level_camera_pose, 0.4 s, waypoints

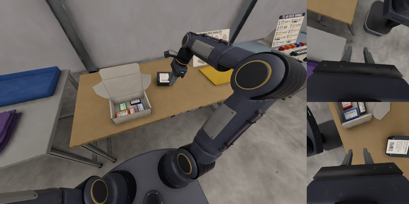R 103 405 470, -30 95 -5, -11 1 99, 33. L -577 401 35, 29 94 18, 53 0 -85, 36. Base. Head -18 52. Camera 622, 0 79 62, 100 0 0
R526601368470595495489501599033 L356600259529594518553500415036 B500500500 E500500

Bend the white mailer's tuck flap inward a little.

R510607385473595486468505595033
